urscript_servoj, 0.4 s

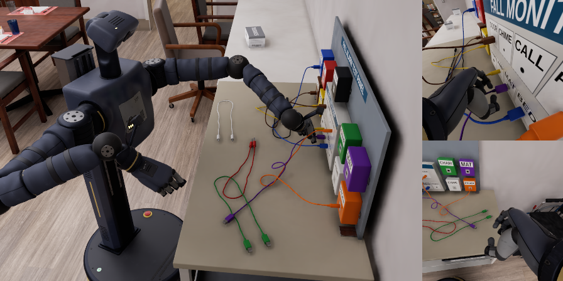R joints 81 87 -61 132 -91 61 -117, 437 -247 224, 4 50 -86, 100 -7 0, 14, tips 17 26 106, 17 67 108, 7 43 75, -10 40 66, -21 39 60. L joints 95 29 -118 63 61 -88 158, 698 384 50, 46 20 -87, 33 -94 -4, 7, tips 17 -32 107, 17 -65 109, 7 -44 65, -10 -42 57, -22 -41 51. Torso joints 594. Base. Camera 938 -922 941, -39 72 -57, 89 46 -4
servoj([1.4158, 1.5157, -1.0574, 2.3008, -1.5798, 1.0676, -2.0402]) # right
rq_move(218) # right
set_thumb([0.017, 0.026, 0.106]) # right
set_index([0.017, 0.067, 0.108]) # right
set_middle([0.007, 0.043, 0.075]) # right
set_ring([-0.010, 0.040, 0.066]) # right
set_little([-0.021, 0.039, 0.060]) # right
servoj([1.6610, 0.5093, -2.0663, 1.0961, 1.0646, -1.5304, 2.7557]) # left
rq_move(235) # left
set_thumb([0.017, -0.032, 0.107]) # left
set_index([0.017, -0.065, 0.109]) # left
set_middle([0.007, -0.044, 0.065]) # left
set_ring([-0.010, -0.042, 0.057]) # left
set_little([-0.022, -0.041, 0.051]) # left
set_torso([0.594])
set_base([0.000, 0.000, 0.0000])

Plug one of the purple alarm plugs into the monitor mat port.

servoj([1.6632, 0.5135, -2.0664, 1.1153, 1.0627, -1.5466, 2.7720]) # left
rq_move(237) # left
set_thumb([0.017, -0.033, 0.106]) # left
set_index([0.017, -0.062, 0.108]) # left
set_middle([0.007, -0.043, 0.074]) # left
set_ring([-0.010, -0.041, 0.065]) # left
set_little([-0.021, -0.039, 0.059]) # left
set_base([0.000, 0.000, -0.0001])
